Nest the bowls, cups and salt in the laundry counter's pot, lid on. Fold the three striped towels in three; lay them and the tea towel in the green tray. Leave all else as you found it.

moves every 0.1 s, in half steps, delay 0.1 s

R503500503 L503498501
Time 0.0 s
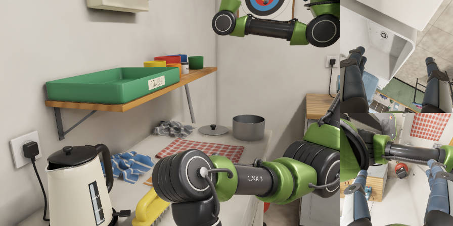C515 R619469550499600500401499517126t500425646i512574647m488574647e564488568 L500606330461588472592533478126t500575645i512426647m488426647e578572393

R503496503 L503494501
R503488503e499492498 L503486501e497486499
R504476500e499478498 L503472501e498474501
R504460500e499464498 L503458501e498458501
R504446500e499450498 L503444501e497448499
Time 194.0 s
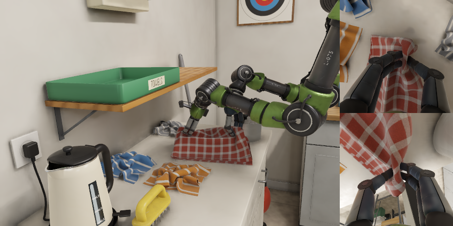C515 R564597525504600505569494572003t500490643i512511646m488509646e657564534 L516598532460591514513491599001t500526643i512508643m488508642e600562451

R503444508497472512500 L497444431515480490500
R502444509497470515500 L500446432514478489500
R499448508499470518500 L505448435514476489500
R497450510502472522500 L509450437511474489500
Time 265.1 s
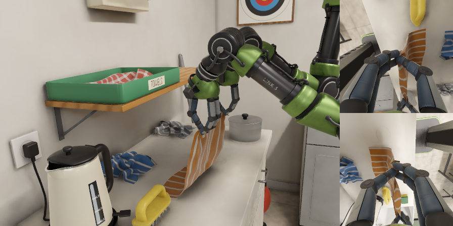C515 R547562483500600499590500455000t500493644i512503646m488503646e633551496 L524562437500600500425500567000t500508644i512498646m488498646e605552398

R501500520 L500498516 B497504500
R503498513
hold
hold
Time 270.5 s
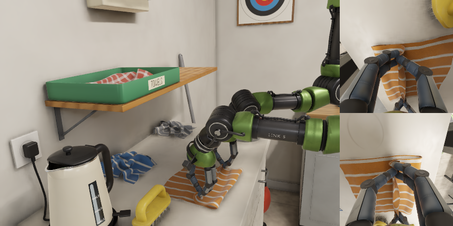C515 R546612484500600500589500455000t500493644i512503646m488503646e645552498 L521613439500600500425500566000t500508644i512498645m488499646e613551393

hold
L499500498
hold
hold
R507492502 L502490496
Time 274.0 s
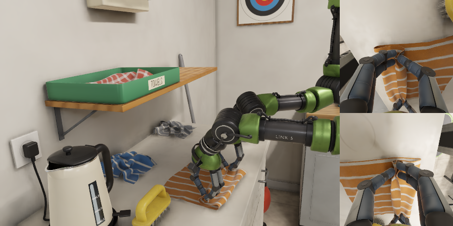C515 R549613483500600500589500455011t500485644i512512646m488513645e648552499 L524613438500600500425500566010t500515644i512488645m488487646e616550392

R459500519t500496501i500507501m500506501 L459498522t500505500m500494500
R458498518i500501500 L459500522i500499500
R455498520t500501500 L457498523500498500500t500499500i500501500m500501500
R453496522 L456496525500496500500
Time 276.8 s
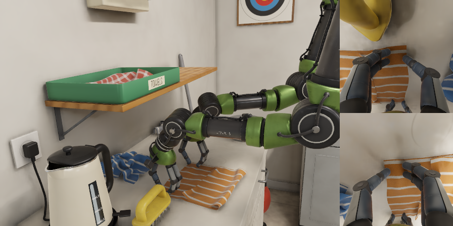C515 R519616499502600499589498455025t500478645i512521647m488521647e620548497 L493617453502600499421502561026t500522645i512479647m488479647e584551406

R503506500
Rt500498501
Lt500502501
hold
Li500499500
Rt500502501i500495500m500495500 Lt500498501i500504500m500504500
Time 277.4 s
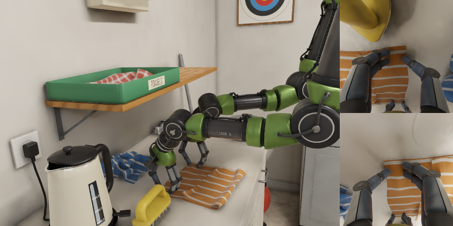C515 R519616499501600499589499455025t500479645i512521647m488522647e620548497 L493617453501600499421501561025t500521645i512479647m488479647e584551406

R506506498t500504501 L506506498499500498500t500497501i500505500m500505500
R509506498i500495500m500495500 L509506495t500496501
R512506496499500496500t500505500i500494500m500494500 L512506493498500497500t500496500i500505500m500505500
R515506496t500505500i500494500m500494500 L514506492t500495500i500505500m500505500
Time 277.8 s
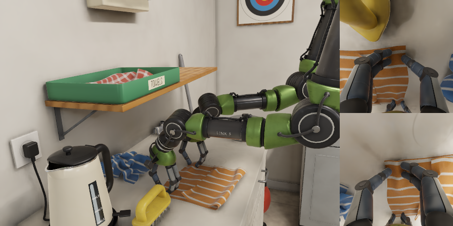C515 R519616499501600499589499455018t500482646i512517647m488517647e620548497 L493617453501600499421501561018t500518646i512483647m488483647e584551406

R515506496t500505500i500494500m500494500 L514506492t500495500i500505500m500505500
R513506494498500497500t500505500i500494500m500494500 L512506493498500497500i500505500m500505500
R512506496t500505500i500494500m500494500 L509506493t500496500i500505500m500505500
R512506496t500505500i500494500m500494500 L509506493t500496500i500505500m500505500
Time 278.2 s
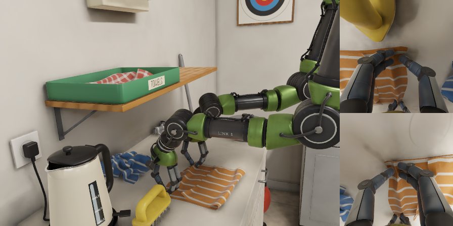C515 R521616498502600499589498455006t500487645i512510647m488511647e621549497 L494617453502600499421502561008t500514645i512488647m488488647e585551406

Rt500504500i500494499m500494499 Lt500496500i500505500m500505500
Rt500505500i500494499m500494499 Lt500495500i500506500m500505500
Rt500500499i500494500m500494500 Lt500495500i500506500m500505500
Rt500499500m500494500 Lt500500499i500506500m500506500
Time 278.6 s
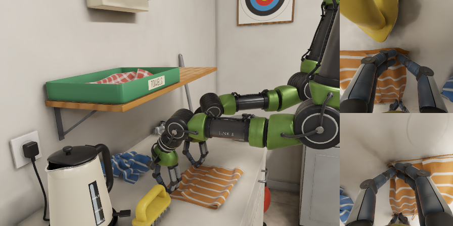C515 R521616498502600498589497455000t500490646i512505647m488507647e621549497 L495617452502600498421503561001t500511646i512493647m488493647e586551406

Rt500506498i500496498m500495498 Lt500501500i500506500m500506500
Rt500518492i500489494m500488494 Lt500497499i500502499m500502499
Rt500528484i500482488m500481488 Lt500486494i500508495m500508495
Rt500530482i500478487m500478487 Lt500475488i500515491m500516491
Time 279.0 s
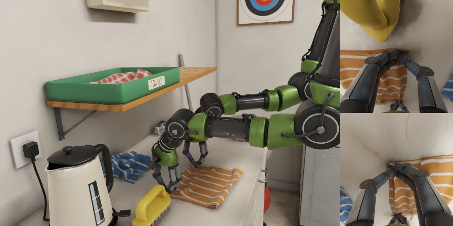C515 R521616498503600498589497455000t500490645i512503646m488504647e621549497 L495617452502600498421503561000t500511646i512498646m488496647e585551406

Lt500470482i500520488m500521487
Lm500520489
hold
Lm500518490
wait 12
R507498499503500500500 L506500498500500500500
R509492498502500503500 L508494497501502502500
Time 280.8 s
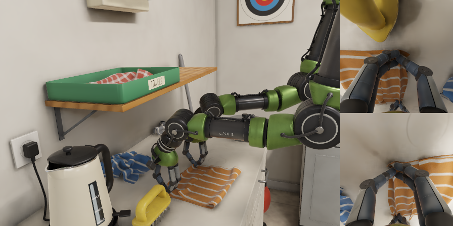C515 R521617498503600498589497455000t500491645i512503646m488503646e621549497 L495617452502600498421503561000t500508645i512498645m488499645e586551406

R510484497504500505500 L511484494502502506500
R512474496505500509500 L512472493505502509500
R513466494506500511500 L514464492506502511500
R518464494506500511500 L517460492507502512500t500474484i500517490
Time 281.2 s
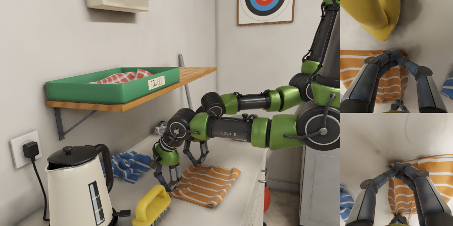C515 R522615497500600500589500455000t500492645i512503646m488503646e624550497 L496615452500600500421500562000t500507644i512500644m488499645e588552404

R524464491507500512500 L520460489506502513500
R528464488507500515500 L523462487507502515500
R532464485508500517500 L529464485507502515500
R536466484508500517500 L532464482508502517500
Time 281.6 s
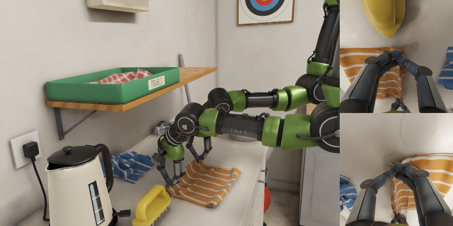C515 R525609496494600503589507455000t500492645i512503646m488503646e630551497 L498609450494600503422493562000t500507644i512500644m488499645e594552401

R539468482508500517500 L536466481506502518500
R542472482508500517500 L539470479508504519500
R545478480509500518500 L543476477506504518500
R545482480508500517500 L543482477508504517500
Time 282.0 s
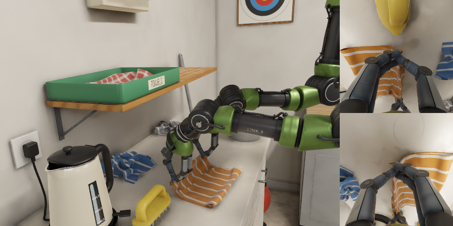C515 R530604493485599507588517456000t500492645i512503646m488503646e639552497 L503604448485599508424483563000t500507644i512500644m488499645e604552397

R539488482507500515500 L538486480507502515500
R530490486506500511500 L530490484504502512500
R519494492503500508500
L509496493501500504500
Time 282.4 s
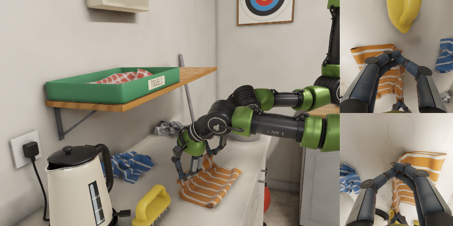C515 R536602490476596512586527457000t500492645i512503646m488503646e648552499 L509602445476596512427474563000t500507644i512500644m488499645e615551393

hold
L502498499
R504500502
hold
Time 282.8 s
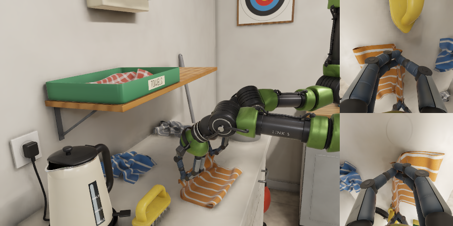C515 R536602489475596512586528457000t500492645i512503646m488503646e649552499 L510602444476596512427473563000t500507644i512500644m488499645e616550392

hold
hold
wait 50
R509502498501500502500 L505502496501500504500
R515508493504500505500 L509506493502500506500
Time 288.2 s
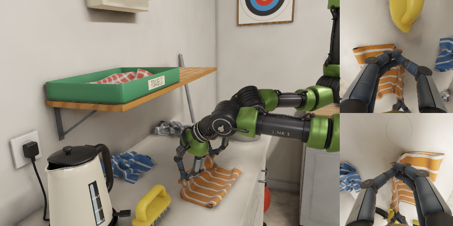C515 R537602489475596512586528457000t500492644i512503646m488503646e649552499 L510602444475596513427473563000t500507644i512500644m488499645e616550392

R524514489505500509500 L515514490505500509500
R530520484507500512500 L521518488506500511500
R532524485506500513500 L521524488506500513500
R532528485506500513500 L523528487506500513500
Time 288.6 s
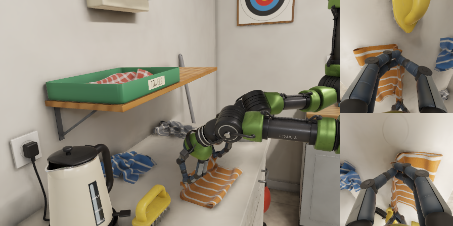C515 R540604487470594515584534458000t500492644i512503646m488503646e653552501 L512604443470594515429468563000t500507644i512500644m488499645e621549390

R528534488506500511500 L518532488504500512500
R525536490505500509500 L518534488505500509500
R519534492503500508500 L513530490505500509500
R515526496 L509526493
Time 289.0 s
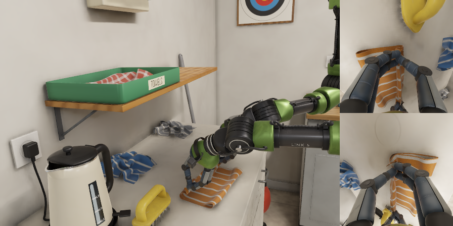C515 R544609485465592518582539459000t500492644i512503646m488503646e656552503 L515609441466592518431462562000t500507644i512500644m488499645e625548389

R510516497 L506516495
R507508499501500502500
hold
hold
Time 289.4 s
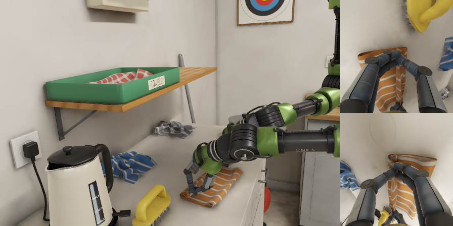C515 R544611485463591518582541460000t500492644i512503646m488503646e656552503 L515611441464591519432461561000t500507644i512501644m488499645e626548389

hold
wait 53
R502502503498502497500 L505500496498500497500
R504502502497502492500 L508500494496500495500
R503502500494502489500 L511500491495500491500
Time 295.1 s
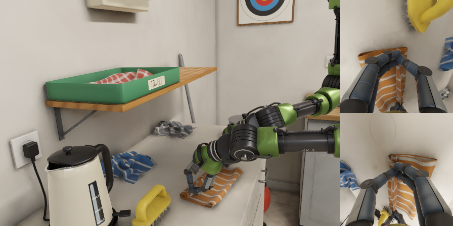C515 R544611485463591518582541459000t500492644i512503646m488503646e656552503 L515612441464592519431461561000t500507644i512501644m488499645e626548389

R503502500496500488500 L513500490495498491500
L511500491495498491500
hold
hold
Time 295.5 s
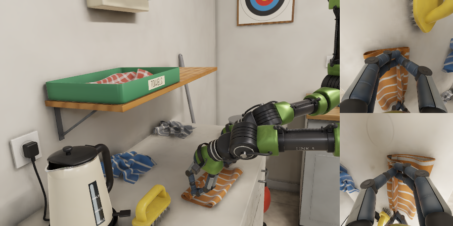C515 R545612485468594516584535458000t500492644i512503646m488503646e655552502 L517612440469594516429465562000t500507644i512500644m488499645e626548389

hold
hold
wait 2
R507500499498502494500i500479488m500480488 L503498498498500497500t500475484
R513500497494502489500t500518489i500487492m500489492 L509498495495500491500t500483490i500508495m500510494
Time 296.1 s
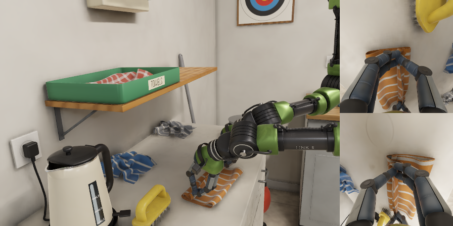C515 R545612484469594515584535458000t500492644i512503646m488503646e655552502 L518612439470594515429467562000t500507644i512500644m488499645e626548389

R521500491489500480500t500498498i500506499m500507499 L517496492492498483500t500503498i500489501m500491500
R528498488487500474500t500482501i500519500m500515500 L523496490489496476500t500519501i500477502m500477502
R532498485488502472500t500478502i500523501m500524501 L527496489488494472500t500523502i500478502m500476502
R534496481486502473500t500479502i500521501m500523501 L528496488488494472500t500520502i500479502m500478502
